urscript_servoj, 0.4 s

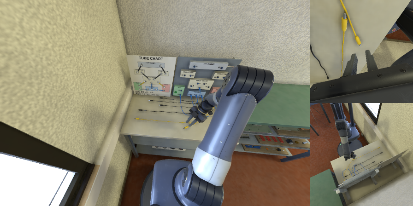R joints 18 46 92 21 67 -151, 426 -41 831, -26 43 -87, -86 -51 0, 24. Torso joints 463. Camera 19 162 1486, 66 7 -75, 11 -99 0
servoj([0.3122, 0.7982, 1.6019, 0.3615, 1.1746, -2.6353])
rq_move(200)
set_torso([0.463])

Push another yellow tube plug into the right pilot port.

servoj([0.3093, 0.8872, 1.5951, 0.3734, 1.0961, -2.6811])
